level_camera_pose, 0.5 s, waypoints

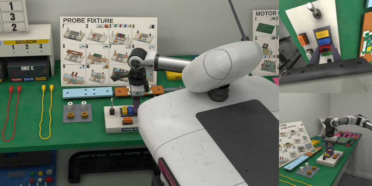R 22 1143 1453, 0 100 0, -12 0 99, 35. Camera 1205, 2 60 80, 100 -3 0
R505786613500600500488500599035

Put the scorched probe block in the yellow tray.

R506784613500600500488500599001
